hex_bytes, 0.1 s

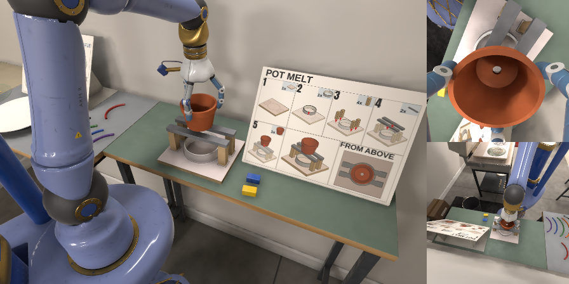R -52 415 656, 1 100 0, 44 0 90, 97, tips 0 -61 147, 49 27 147, -46 25 147. Base. Camera 606, -2 65 76, 100 3 0

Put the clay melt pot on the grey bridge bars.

8008008008008008006CA80080080080080080080D7FF7F3800800800
